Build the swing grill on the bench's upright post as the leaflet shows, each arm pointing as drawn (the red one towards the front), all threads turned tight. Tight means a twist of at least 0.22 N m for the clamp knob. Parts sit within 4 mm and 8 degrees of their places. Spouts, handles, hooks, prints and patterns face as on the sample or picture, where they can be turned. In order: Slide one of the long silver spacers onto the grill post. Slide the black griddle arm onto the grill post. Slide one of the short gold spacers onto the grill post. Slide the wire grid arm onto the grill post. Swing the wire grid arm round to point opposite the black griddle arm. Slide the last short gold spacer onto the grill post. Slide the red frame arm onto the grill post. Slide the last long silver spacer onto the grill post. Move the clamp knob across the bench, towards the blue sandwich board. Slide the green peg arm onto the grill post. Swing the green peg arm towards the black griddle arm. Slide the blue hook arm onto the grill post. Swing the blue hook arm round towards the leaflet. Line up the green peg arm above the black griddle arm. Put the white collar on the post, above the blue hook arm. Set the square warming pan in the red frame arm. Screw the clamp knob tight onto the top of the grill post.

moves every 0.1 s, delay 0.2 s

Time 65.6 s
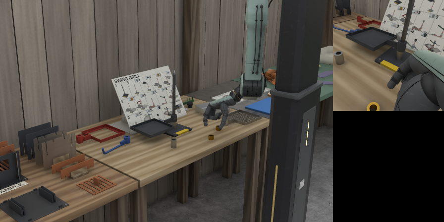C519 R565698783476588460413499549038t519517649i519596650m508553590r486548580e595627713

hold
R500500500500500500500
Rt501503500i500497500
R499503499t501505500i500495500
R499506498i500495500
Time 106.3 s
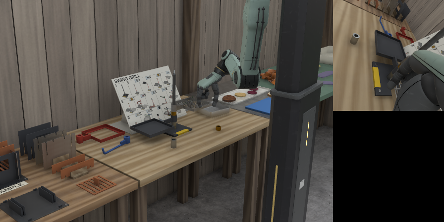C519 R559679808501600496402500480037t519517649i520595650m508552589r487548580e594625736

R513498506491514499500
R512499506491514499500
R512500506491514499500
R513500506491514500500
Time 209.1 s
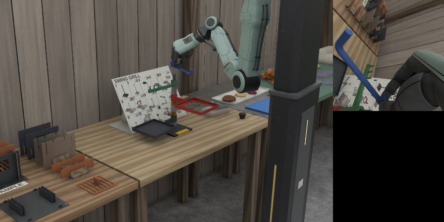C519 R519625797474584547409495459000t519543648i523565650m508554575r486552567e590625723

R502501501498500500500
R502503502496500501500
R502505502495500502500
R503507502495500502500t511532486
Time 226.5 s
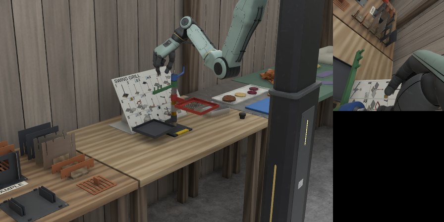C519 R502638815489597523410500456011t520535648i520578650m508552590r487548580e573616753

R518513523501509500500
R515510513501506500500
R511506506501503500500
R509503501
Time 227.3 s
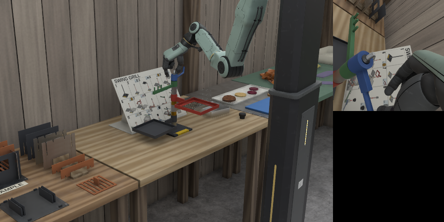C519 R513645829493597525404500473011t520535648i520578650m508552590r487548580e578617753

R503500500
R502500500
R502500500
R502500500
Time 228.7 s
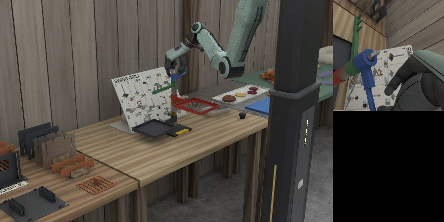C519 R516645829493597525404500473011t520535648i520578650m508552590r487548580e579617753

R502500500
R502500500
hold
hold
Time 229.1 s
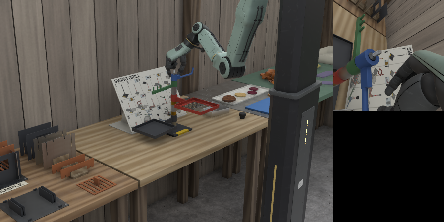C519 R517645828493597525404500473011t520535648i520578650m508552590r487548580e579618752

hold
R498499501
R496497502
R494493503
R493489504
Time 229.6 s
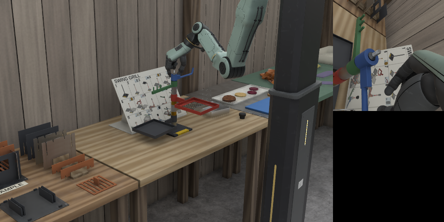C519 R516645829493597525404500473011t520535648i520578650m508552590r487548580e579617753

R492487504
R493486503
R495489502
R497492502
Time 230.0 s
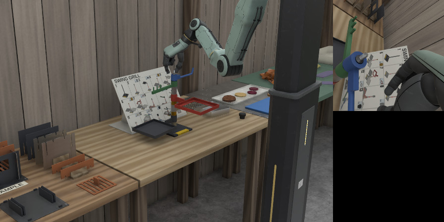C519 R513639831493597525404500473011t520535648i520578650m508552590r487548580e576615757

hold
hold
hold
hold
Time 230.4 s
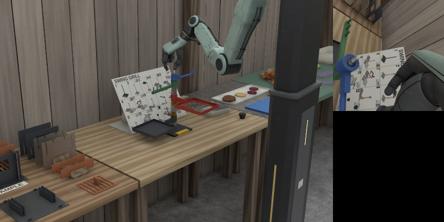C519 R512637831493597525404500473011t520535648i520578650m508552590r487548580e576615758

hold
Rt499495501i499507501
Rt499481503i498522502
Rt500465502i499537500
Rt501460498i500537497
Rt501471496i501525496
hold
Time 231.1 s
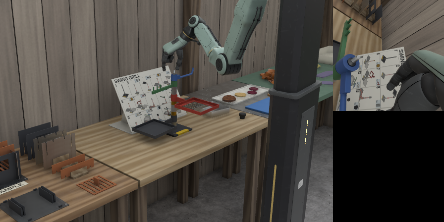C519 R512637831493597525404500473041t519516651i519600652m508552590r487548580e576615758

hold
hold
R501501503499502500500t500506501i500498501
R503502508499505500500t500509501i500495501
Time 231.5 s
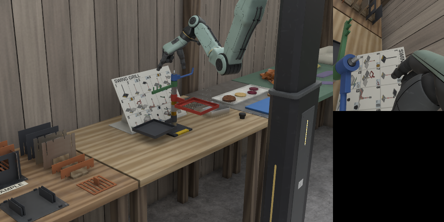C519 R512637831493597525404500473082t520488648i520625648m508552590r487548580e576615758

R505504515498508500500t500512501i500492502
R508507522497511499500t500511500i500491501
R511509529497514499500t500511500i500490500
R512510533497516500500t500510500i500490500
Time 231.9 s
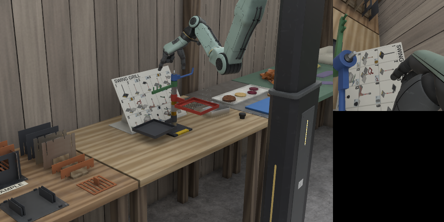C519 R514638836496597523402500482067t520499649i520619650m508552590r487548580e576613760

R512510535496517500500t500509496i500490500
R513510535496517500500t500511489i499490496
R513510535497517500500t501510484i500489490
R514511535497517501500i501490485
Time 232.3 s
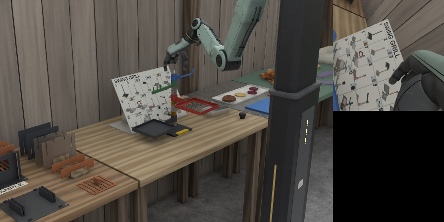C519 R519643850501599517400500507047t520512647i520605650m508552590r487548580e577610767

R514511535497517501500t501503492i501496492
R514510535497518501500i501497492
R514510534497518501500
R515510534497517502500i501498496
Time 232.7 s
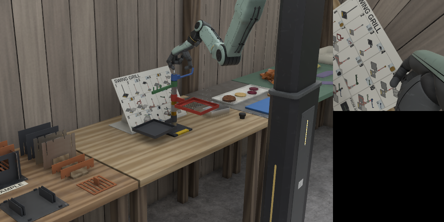C519 R525648863504599511404500529033t521521632i521593637m508552590r487548580e577607773

R515510535498517502500
R515510534498517502500
R513509529498515502500
R511508524499513502500
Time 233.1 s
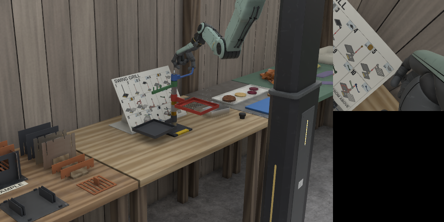C519 R532652878503600504415501553031t521521631i522591632m508552590r487548580e579600781

R508506517499509501500
R505503511500505501500
hold
R500500501501501500500
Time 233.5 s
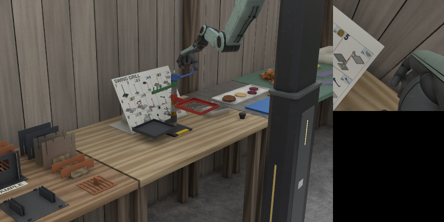C519 R537656890500600499428501569031t521521631i522591632m508552590r487548580e580593789

hold
hold
hold
R500503500e500503500
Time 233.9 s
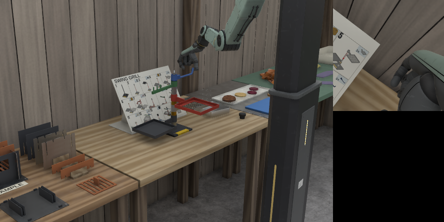C519 R538656890500600500429500570031t521521631i522591632m508552590r487548580e580594789

R500508500e500508501
R500514500e500514500
R500519500e500518500
R500524499e500519501
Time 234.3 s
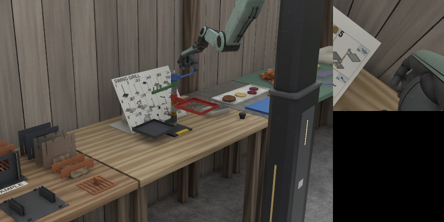C519 R538659890500600500429500570031t521521631i522591632m508552590r487548580e579597789

R500522500e500518501
R500519500e500518501
R500518500500500500500e500519500
R500520499e500520500
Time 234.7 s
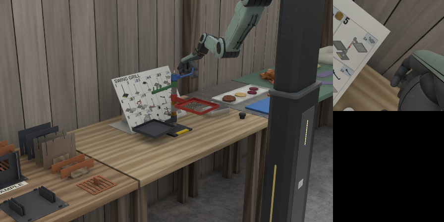C519 R538668890500600500429500570031t521521631i522591632m508552590r487548580e579603789

R500519500e500520500
R500519500e500520500
R500519500e500520500
R500520500e500520500
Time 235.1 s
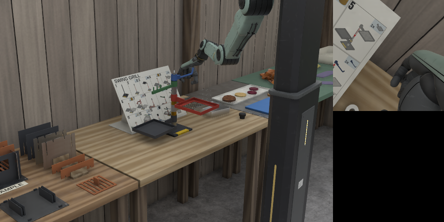C519 R538678890500600500429500570031t521521631i522591632m508552590r487548580e579614789

R500520500e500520500
R500519500e500520500
R500518500e500520500
R500519500e500520500
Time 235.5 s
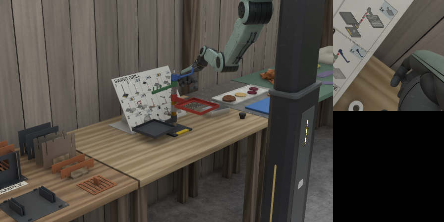C519 R538686890500600500429500570031t521521631i522591632m508552590r487548580e579621789

R500520500e500520500
R500520500e500520500
R500517500e500520500
R500512500e500520499
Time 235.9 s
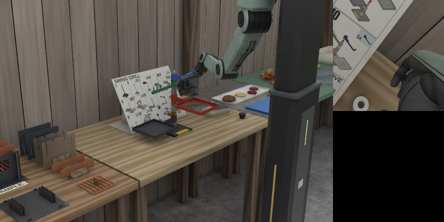C519 R538695890500600500429500570031t521521631i522591632m508552590r487548580e580632789

R500506499e500512499
hold
hold
hold
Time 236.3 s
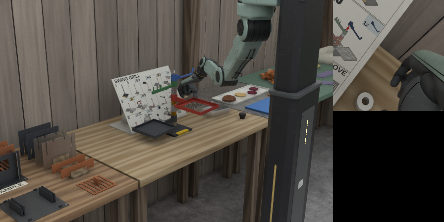C519 R538700890500600500429500570031t521521631i522591632m508552590r487548580e580638788

hold
R499503499
R497506498
R495510496
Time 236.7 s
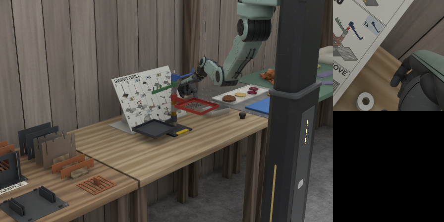C519 R538700890500600500429500570031t521521631i522591632m508552590r487548580e579637788

R494514494
R494518493
R494520493
R496519494
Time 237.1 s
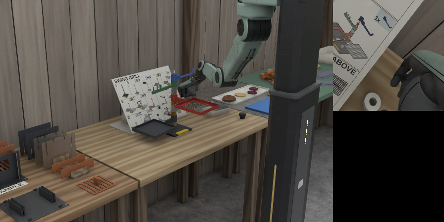C519 R535706888500600500429500570031t521521631i522591632m508552590r487548580e578639787

R497517496
R498514498
R499511500
R500508500
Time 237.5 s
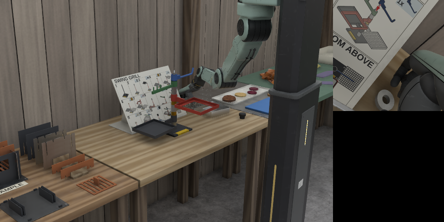C519 R534713886500600500429500570031t521521631i522591632m508552590r487548580e578639786

R500504500
R500502500
hold
hold
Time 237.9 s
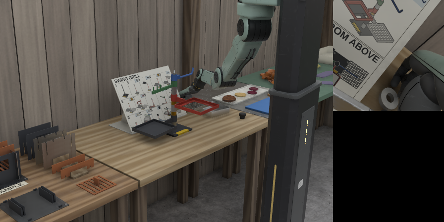C519 R533716886500600500429500570031t521521631i522590632m508552590r487548580e577638787

Rt501504498i501497499
Rt501505498i501495499
hold
Ri500496500
Rt500501500i500495500
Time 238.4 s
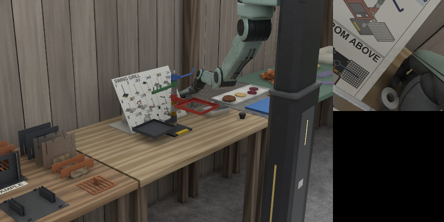C519 R533716886500600500429500570025t522525629i523587630m508552590r487548580e577638787

Rt500504500i500495500
Rt500504500i501495500
Rt500502500i500498500
Rt500501499i500498499m500500499r500500499
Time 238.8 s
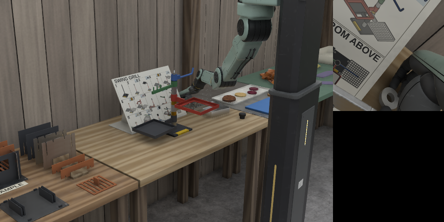C519 R533716886500600500429500570019t522528629i523582631m508552590r487548580e577638787

Rt501503498i501496498m500500497r500500497
Rt501506498i501494497m500500496r500500496
Ri501494498m500500496
Rt500506499i501493498m500500496r500500497
Rm500500496r500500497
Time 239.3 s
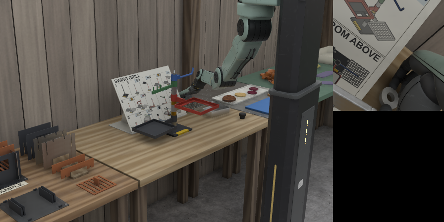C519 R533716886500600500429500570018t523529628i523581630m508552586r487548576e577638787

Rm500500496r500500497
Rm500500496r500501497
Rm500500496r500501497
R500499500
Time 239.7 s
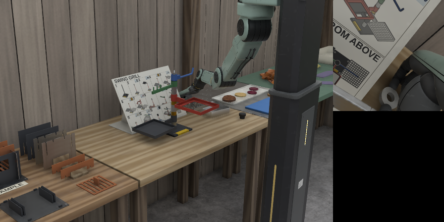C519 R533716886500600500429500570018t523530629i523581630m508552581r487548573e577638787

R500497500m500501497r500501497
R500490500
R500480501
R500469503t499505498m500501499r500502499
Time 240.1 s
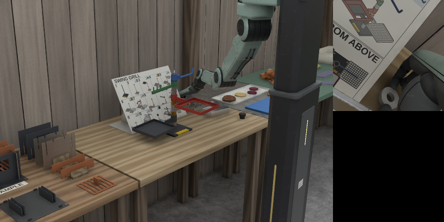C519 R533714886500600500429500570018t523530629i523581630m508553577r487550569e578639787

R500459505499500500500
R500452504
R500448502499500501500
R498447498
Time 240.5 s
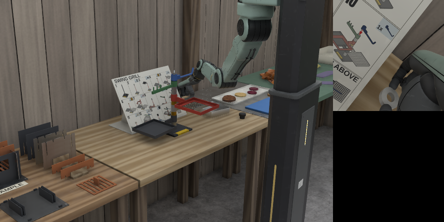C519 R533697888500600500429500570019t522530629i523581630m508554576r487552568e578639787

R495446495499500500500
R491448490
R486450486
R481454481
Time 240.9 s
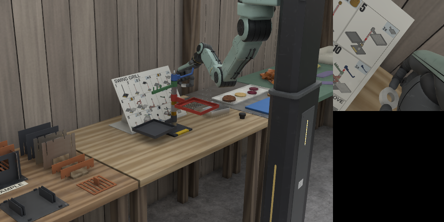C519 R532676887499600500429500571019t522530629i523581630m508554576r487552568e577638787

R476457478
R470462475
R465466474
R462470474
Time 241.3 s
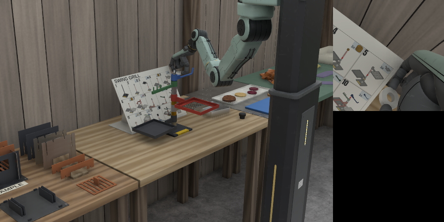C519 R521654877499600500429500571019t522530629i523581630m508554576r487552568e571637786

R460473474
R458476474
R457478474
R455479475501500500500
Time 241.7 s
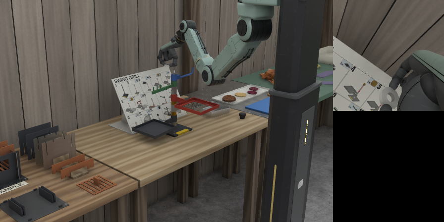C519 R506644867499600499429500571019t522530629i523581630m508554576r487552568e563635785

R454481475
R457483477500499500500
R462486480
R471489485
